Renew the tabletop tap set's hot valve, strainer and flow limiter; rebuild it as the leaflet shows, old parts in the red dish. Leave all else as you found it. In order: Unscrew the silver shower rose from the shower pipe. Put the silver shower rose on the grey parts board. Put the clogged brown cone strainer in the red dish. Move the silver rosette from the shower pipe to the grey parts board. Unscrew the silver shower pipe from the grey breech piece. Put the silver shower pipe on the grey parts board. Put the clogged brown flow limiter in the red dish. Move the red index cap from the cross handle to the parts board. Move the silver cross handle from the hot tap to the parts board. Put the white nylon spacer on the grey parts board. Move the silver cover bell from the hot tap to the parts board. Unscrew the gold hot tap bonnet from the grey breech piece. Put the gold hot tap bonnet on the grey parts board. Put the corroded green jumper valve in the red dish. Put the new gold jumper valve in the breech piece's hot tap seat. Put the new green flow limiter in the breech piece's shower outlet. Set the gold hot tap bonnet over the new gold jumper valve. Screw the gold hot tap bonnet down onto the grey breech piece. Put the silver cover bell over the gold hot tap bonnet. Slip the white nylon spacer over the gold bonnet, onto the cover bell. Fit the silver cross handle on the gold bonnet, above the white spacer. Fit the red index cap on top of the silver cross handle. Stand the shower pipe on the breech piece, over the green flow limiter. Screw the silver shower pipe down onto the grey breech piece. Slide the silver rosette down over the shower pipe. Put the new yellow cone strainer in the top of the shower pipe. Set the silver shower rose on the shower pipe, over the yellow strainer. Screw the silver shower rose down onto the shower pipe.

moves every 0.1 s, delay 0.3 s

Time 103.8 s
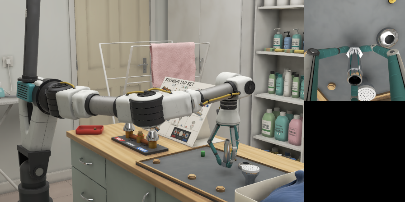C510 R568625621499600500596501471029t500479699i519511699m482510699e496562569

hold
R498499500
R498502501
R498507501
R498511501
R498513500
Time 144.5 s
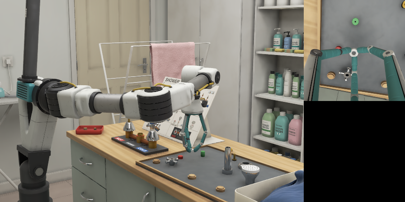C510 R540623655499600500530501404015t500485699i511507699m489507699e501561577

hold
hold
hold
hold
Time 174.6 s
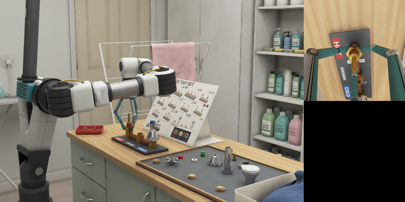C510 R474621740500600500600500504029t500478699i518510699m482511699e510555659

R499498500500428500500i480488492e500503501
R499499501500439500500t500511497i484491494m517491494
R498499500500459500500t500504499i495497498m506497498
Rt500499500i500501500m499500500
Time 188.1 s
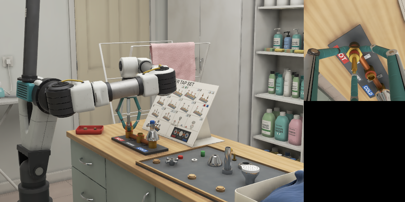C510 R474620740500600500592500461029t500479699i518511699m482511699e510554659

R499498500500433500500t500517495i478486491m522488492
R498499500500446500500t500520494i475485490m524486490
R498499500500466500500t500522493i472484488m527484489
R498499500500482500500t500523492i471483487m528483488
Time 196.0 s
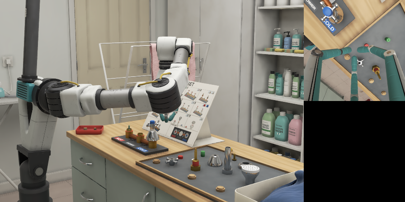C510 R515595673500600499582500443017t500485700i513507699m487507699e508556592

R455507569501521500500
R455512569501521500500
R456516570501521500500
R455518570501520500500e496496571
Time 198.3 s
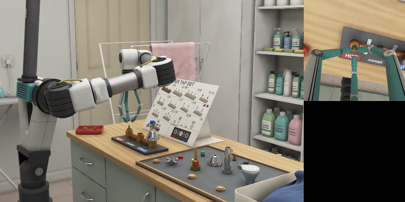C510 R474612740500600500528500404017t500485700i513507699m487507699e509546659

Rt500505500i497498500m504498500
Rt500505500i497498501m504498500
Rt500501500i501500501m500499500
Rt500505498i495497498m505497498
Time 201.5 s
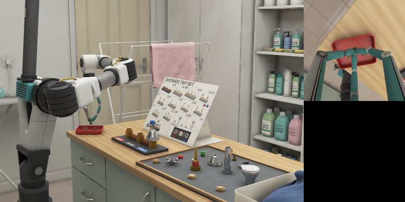C510 R423620783501600499572499431003t500494699i508505699m493504699e471550708

hold
hold
R500499498
hold
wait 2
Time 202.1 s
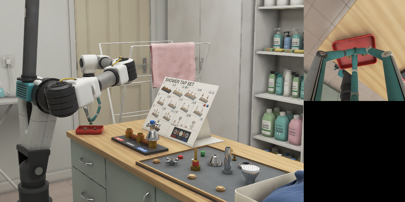C510 R423620783500600500572500431003t500494699i508505699m493505699e471550708

hold
R499505499
R499512499
R499520499
R499524500
R499520500
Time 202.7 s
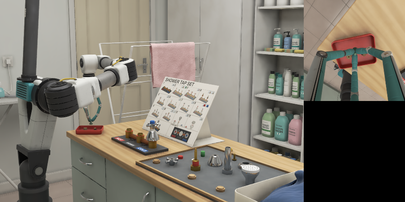C510 R423620783500600500572500431003t500494699i508505699m493505699e471550708

R499515499t500503498i493496497m507497497
Rt500501499i498499499m502499499
Rt500499500i501500500m499500500
Ri501501500m499501500
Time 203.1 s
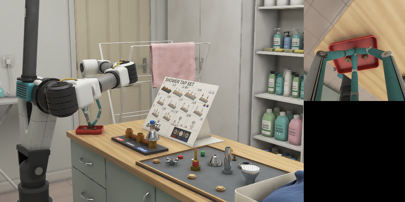C510 R423627783500600500572500431003t500494699i508505699m493505699e471553708

Rt500498500i501501500m499501500
Rt500497500i502501500m498501500
Rt500496500i503502500m497502500
Rt500496500i502501500m498501500
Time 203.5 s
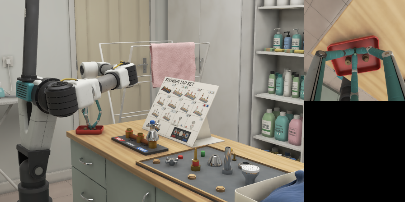C510 R423629782500600500572500431006t500493699i509506699m492505699e472554708

Rt500497500
Ri499499500m499500500
R499495500
R499490500i500499500
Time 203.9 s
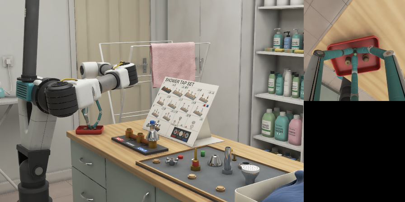C510 R423629782500600500572500431012t500489699i512507699m490507699e472554708

R499482500
R500474499t500498500i502501500m498501500
R504469495
R511466490
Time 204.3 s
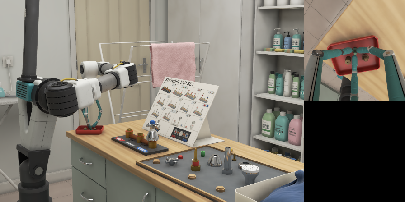C510 R423628783500600500572500431014t500487699i511507699m488507699e472554708

R524465480500502500500
R537465470500503500500
R550465459500505500500
R559465452500505500500
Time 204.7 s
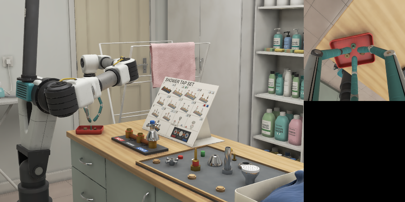C510 R425619781500600500572500431018t500485699i513508699m487508699e472550707

R565468447500506500500
R567472446499506500500
R567481446499506500500
R567489446499506500500
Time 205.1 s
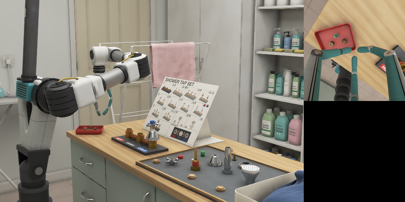C510 R440608769500600501569500428018t500485699i513508699m487508699e485544695

R567496446499506500500
R566498446499506500500
R566499446499506500500
R566499447499506500500e524507433
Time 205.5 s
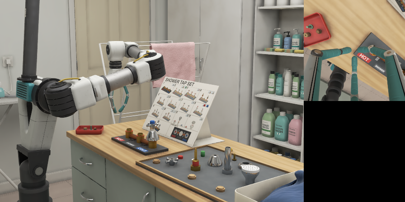C510 R459602754500600501565501424018t500485699i513508699m487508699e500542676

R566499447499507500500e519505433
R566499447499507500500
R566499446499506499500
R566499446499506499500
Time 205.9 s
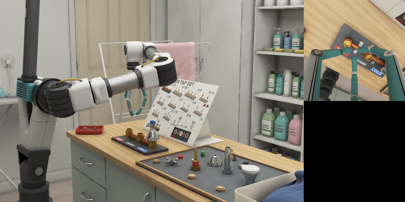C510 R483602735500600501559501419018t500485699i513508699m487508699e510544654

R567499447499506499500
R567499447499506500500
R566499447499506500500
R566500446500506499500e497507451
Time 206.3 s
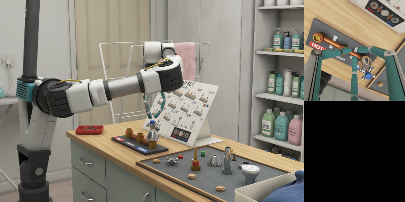C510 R501602720500600500554501416018t500485699i513508699m487508699e514546634

R566503446500506499500e496507456
R567507446500506499500e495507460
R566511447500506499500
R567515447499507499500
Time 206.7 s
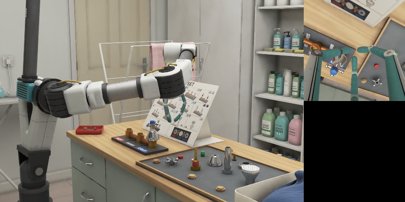C510 R525603701499600500547500412018t500485699i513508699m487508699e514549617

R566516446499507499500
R567517446499506499500
R566517446500506499500
R566517447500506499500
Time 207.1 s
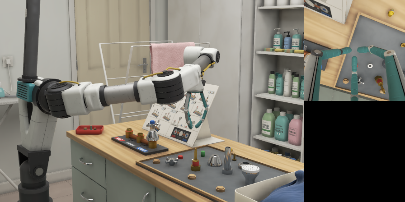C510 R546606684499600500541500409018t500485699i513508699m487508699e512552605

R561517450500506499500
R554516456500505499500
R541515466499504499500
R528513476
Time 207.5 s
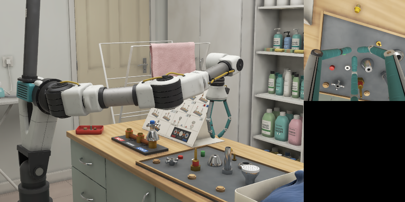C510 R567612667499600500535501406018t500485699i513508699m487508699e511555600

R516508487
hold
hold
R499499499
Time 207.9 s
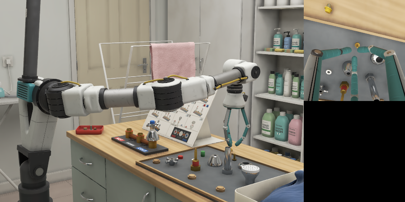C510 R580617657499600500531500405018t500485699i513508699m487508699e512557601

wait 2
R498499500
hold
R497499501
hold
R497498501
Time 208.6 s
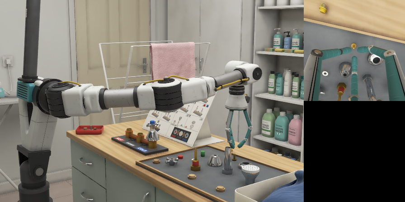C510 R582618656500600500531500405018t500485699i513508699m487508699e512557601

hold
R498498501
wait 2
R498505500
R498513500
R498522500e500507499
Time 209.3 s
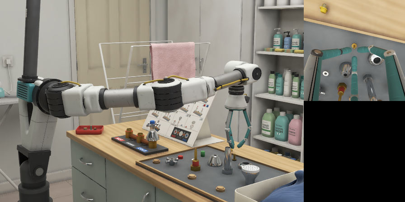C510 R582618656500600500531500405018t500485699i513508699m487508699e512557601

R498526500t500502500i498499500m502498500
R498522500t500504500i496498500m504497500
R498515500t500504500
Rt500504500i496498500m504498500
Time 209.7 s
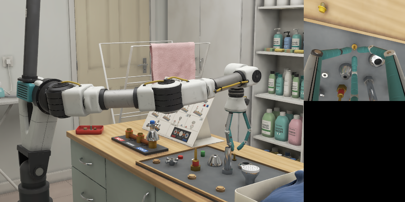C510 R582622656500600499531500405018t500485699i513508699m487508699e512558600

Rt500504500i496498500m504498500
Rt500504500i496498500m504498500
Rt500501500i500499500m504498500
Rt500503499i496497498m505497498
